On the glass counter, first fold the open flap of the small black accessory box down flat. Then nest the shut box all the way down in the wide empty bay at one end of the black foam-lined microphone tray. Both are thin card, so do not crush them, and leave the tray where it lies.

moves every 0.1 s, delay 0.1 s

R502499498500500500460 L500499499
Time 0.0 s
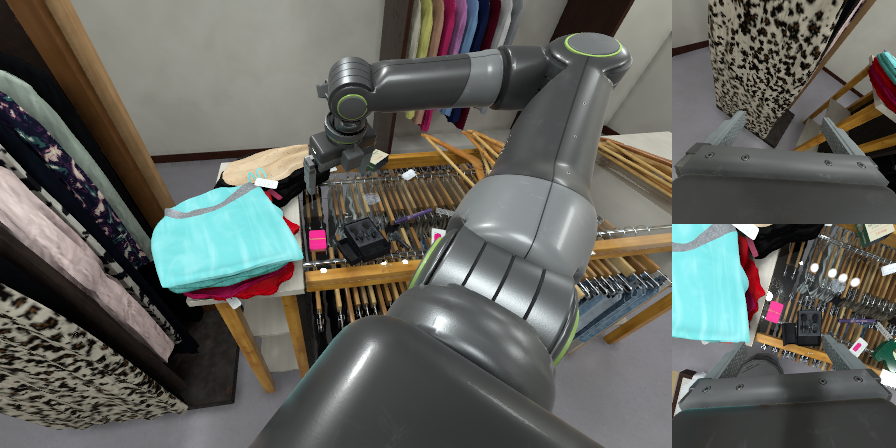C546 R501596373491595530587493549110e579538350 L357654251467549581579468552110e431634159

R500505501500501502460
R497515505501503505460
R495526509502505508460
R493535512504506511460 L501500499
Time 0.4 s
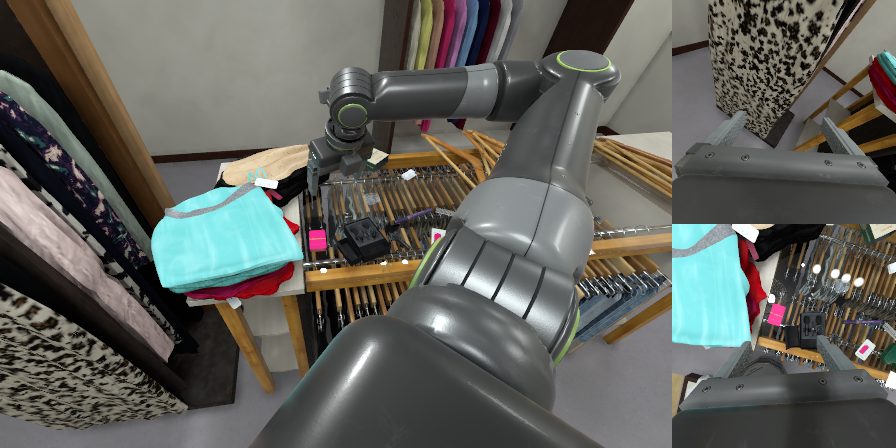C546 R500602376485594531589499545079e580547351 L357654251467549581579468552110e430634159

R493539512505507513465
R495538509507507514500
R499534506508507514500
R503529503508507514500
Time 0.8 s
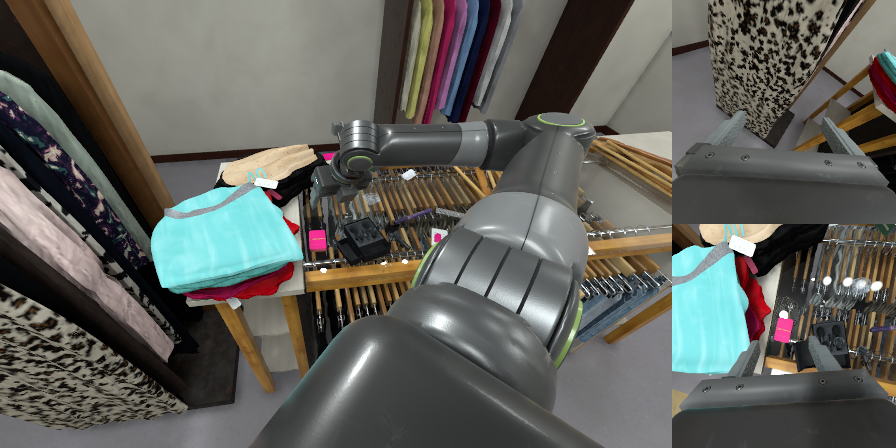C546 R497618381473587540592512537070e584562348 L357654251467549580579468552110e430634159

R507524500508506514500
R511519497508505513500
R513515494508503511500
R514512492507501510500
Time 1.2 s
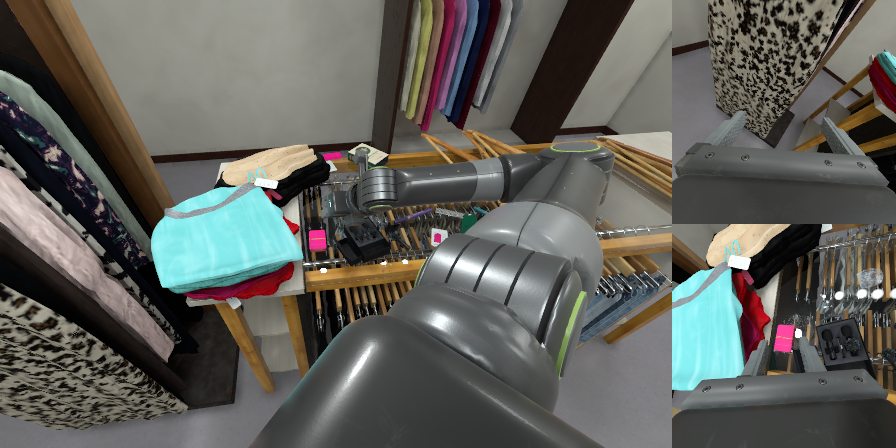C546 R501629381459573554591528531044e593570338 L357654251467549581579468552110e430634159

R515509490505499510500
R515508489503498509500
R515507488502497508500
R515507488501497507500
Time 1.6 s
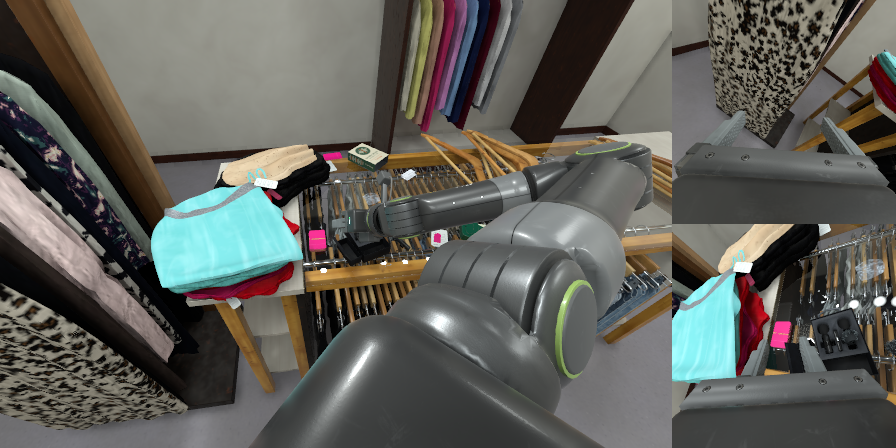C546 R506633377449565557586537535044e598566334 L357654251467549581579468552110e430634159

R515507488500496505500
R514507489499495504500
R513506489499495503500
R511505490499496502500
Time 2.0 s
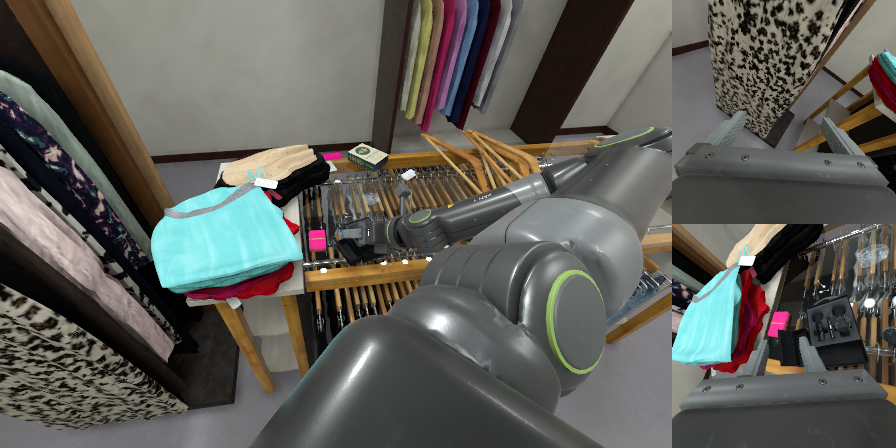C546 R513637372440561552580544541044e602558330 L357654251467549581579468552110e430634159

R510504492498497502500
R508504493498497501500
R506503493499497500500
R504501494499498500500
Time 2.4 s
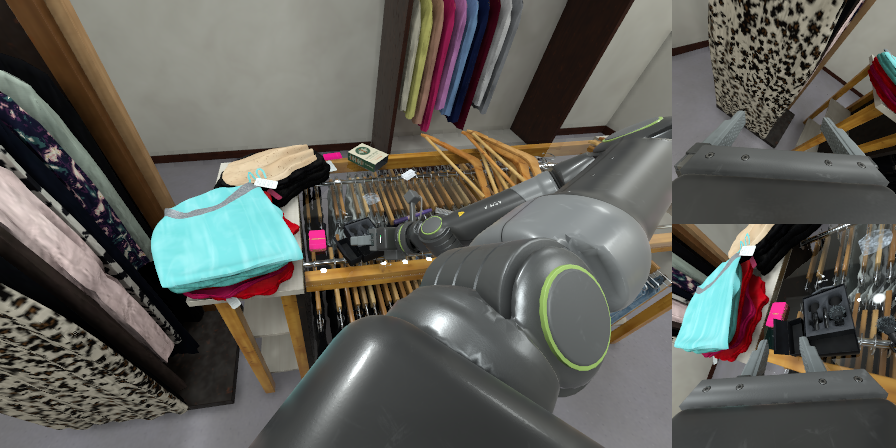C546 R517639369437561548577547543044e603555330 L357654251467549581579468552110e430634159

R503500496
hold
hold
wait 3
R500497498
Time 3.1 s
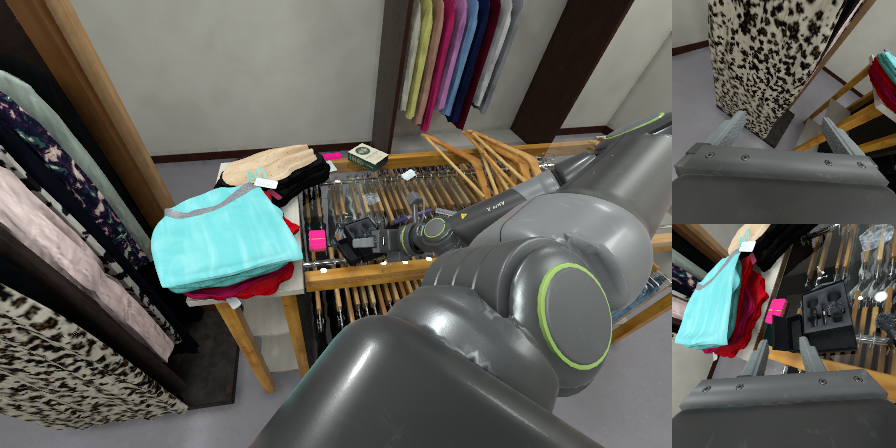C546 R517640368436561547577547543044e602554330 L357654251467549581579468552110e430634159

hold
hold
R500500499
R496504501500501500500
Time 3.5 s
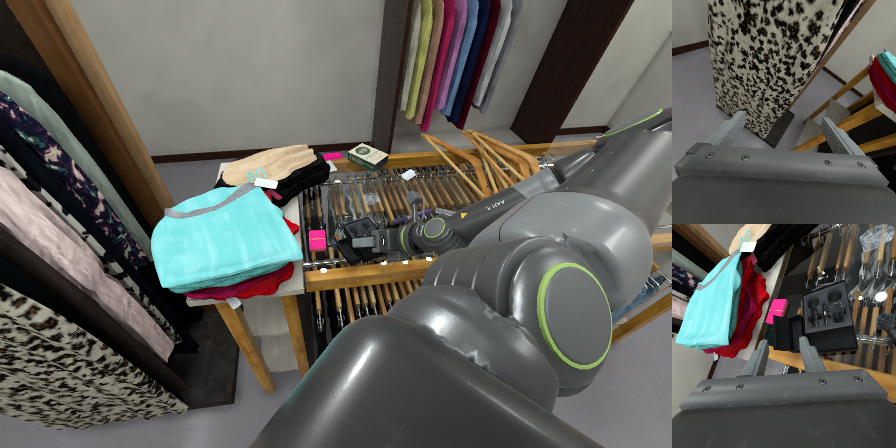C546 R517639368436561547577547543044e602553330 L357654251467549580579468552110e430634159

R489507502500502500500
R484510503500502500500
R482514506
R482517509
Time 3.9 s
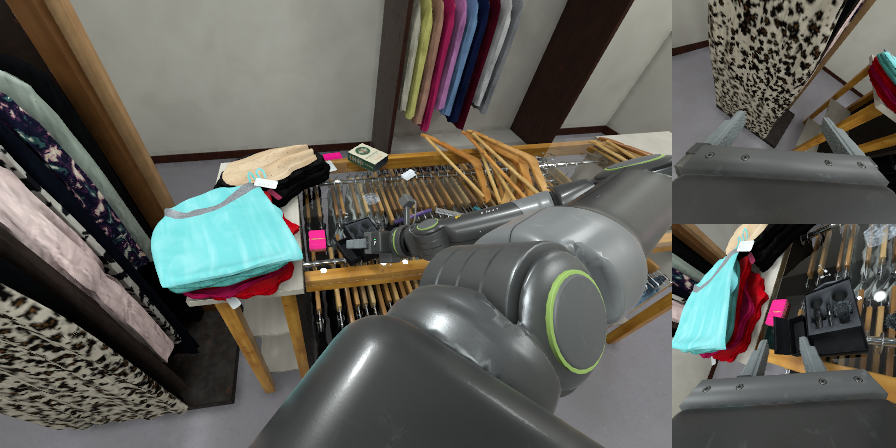C546 R511643370437561548578547541044e605576322 L357654251467549580579468552110e430634159

R483517510
R485516508
R488513505
R492508503
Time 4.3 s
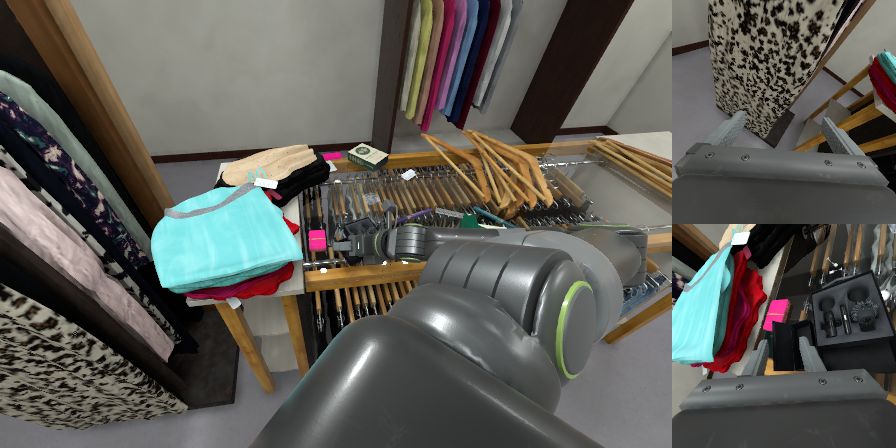C546 R504651374437561548578547541044e600595316 L357655251467549580579468552110e430634159

R497504501
hold
hold
R501499499500500500465
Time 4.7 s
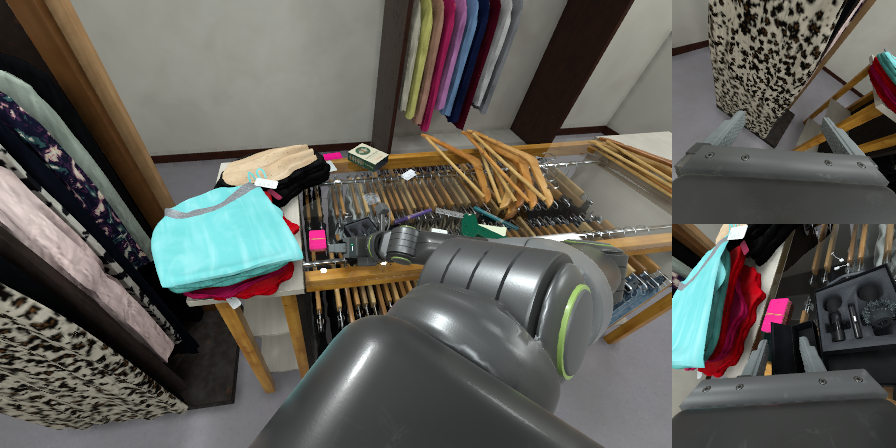C546 R503653375437561548578547541044e598597316 L357654251467549581579468552110e430634159

hold
hold
hold
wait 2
R500499499
